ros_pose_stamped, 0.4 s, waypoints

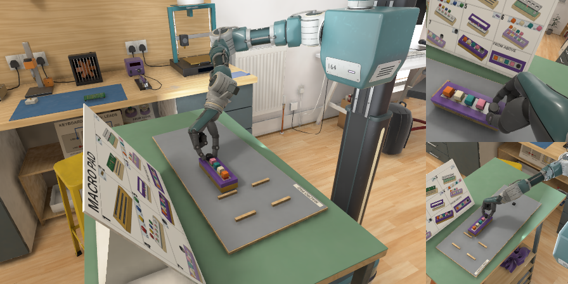R 569 -25 59, 2 44 -90, 100 0 3, 11, tips 16 28 125, 16 63 126, 6 44 66, -10 42 59, -22 41 53. Base. Camera 846 636 501, -36 -80 -49, -90 44 -6
pose: {position: {x: 0.5693, y: -0.0246, z: 0.0591}, orientation: {x: -0.685, y: -0.692, z: -0.169, w: 0.151}}
gripper: {position: 0.0107}
thumb: {thumb_x: 0.0164, thumb_y: 0.0276, thumb_z: 0.1248}
index: {index_x: 0.0156, index_y: 0.0626, index_z: 0.1256}
middle: {middle_x: 0.0060, middle_y: 0.0441, middle_z: 0.0659}
ring: {ring_x: -0.0096, ring_y: 0.0421, ring_z: 0.0588}
little: {little_x: -0.0215, little_y: 0.0412, little_z: 0.0531}
base: {forward: 0.0000, left: 0.0000, turn_left: 0.000}

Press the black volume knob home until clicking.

pose: {position: {x: 0.5677, y: -0.0247, z: 0.0751}, orientation: {x: -0.685, y: -0.690, z: -0.171, w: 0.162}}
gripper: {position: 0.0029}
thumb: {thumb_x: 0.0152, thumb_y: 0.0335, thumb_z: 0.1248}
index: {index_x: 0.0154, index_y: 0.0590, index_z: 0.1256}
middle: {middle_x: 0.0060, middle_y: 0.0431, middle_z: 0.0739}
ring: {ring_x: -0.0097, ring_y: 0.0401, ring_z: 0.0658}
little: {little_x: -0.0215, little_y: 0.0392, little_z: 0.0601}
base: {forward: 0.0000, left: 0.0001, turn_left: 0.000}
